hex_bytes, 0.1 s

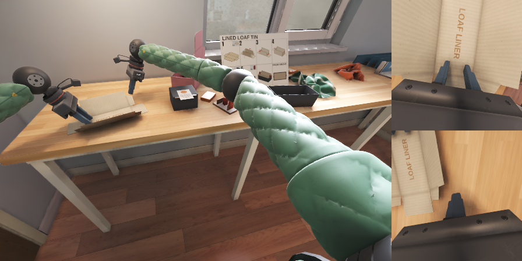R -336 371 755, -35 91 -23, -55 0 83, 0. L -452 396 537, 38 90 19, 45 0 -89, 34. Base. Camera 412, 0 64 77, 100 -1 0

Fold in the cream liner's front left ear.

7DA73C8357F6800814FF7808801802800800800AF8800800800
